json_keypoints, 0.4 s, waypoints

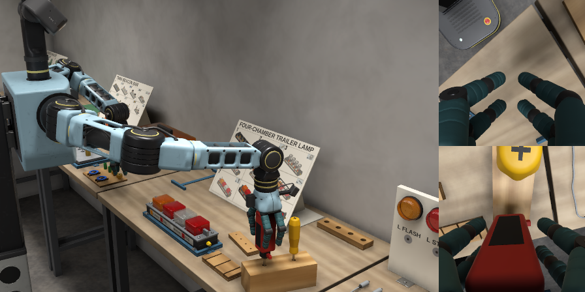R 487 -538 1019, 2 -1 -100, -13 -99 1, 56, tips 19 -36 131, 19 36 131, -19 36 131, -19 -36 131. L 332 204 972, 0 0 -100, 52 85 0, 13, tips 18 14 131, 19 -15 131, -19 -14 131, -19 15 131. Base. Camera -158 -1502 1666, 44 83 -33, 88 -47 -1
{"right": {"points": [485.0, -536.3, 1139.4, 492.0, -500.0, 1019.1, 482.2, -575.2, 1019.8], "thumb": [19.1, -36.1, 131.2], "index": [18.6, 35.9, 131.3], "middle": [-18.6, 36.3, 131.0], "ring": [-18.6, -35.7, 131.2]}, "left": {"points": [332.0, 203.3, 1091.6, 340.5, 217.6, 971.6, 323.4, 189.5, 971.6], "thumb": [18.4, 14.4, 131.4], "index": [18.6, -14.7, 131.3], "middle": [-18.6, -14.3, 130.9], "ring": [-18.6, 14.7, 130.9]}, "base": [0.0, 0.0, 0.000]}

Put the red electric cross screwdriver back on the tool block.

{"right": {"points": [484.5, -535.9, 1195.5, 491.5, -499.7, 1075.2, 481.7, -574.7, 1075.8], "thumb": [19.1, -36.0, 131.3], "index": [18.6, 35.8, 131.5], "middle": [-18.6, 36.2, 131.1], "ring": [-18.6, -36.2, 131.2]}, "left": {"points": [331.9, 203.3, 1091.7, 340.3, 217.6, 971.7, 323.2, 189.5, 971.7], "thumb": [18.4, 15.1, 131.5], "index": [18.6, -14.7, 131.4], "middle": [-18.6, -14.4, 130.8], "ring": [-18.6, 14.0, 130.9]}}
